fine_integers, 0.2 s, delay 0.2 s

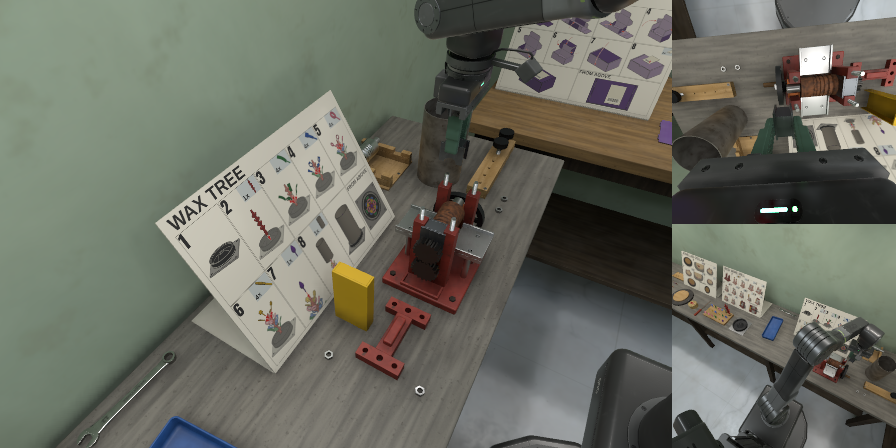R 498 -259 227, 0 0 -100, 0 100 0, 26. Camera 327 355 626, 42 -59 -69, -84 -54 -5
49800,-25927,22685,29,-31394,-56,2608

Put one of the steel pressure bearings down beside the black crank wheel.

54963,-30405,16109,31,-31411,-32,1552
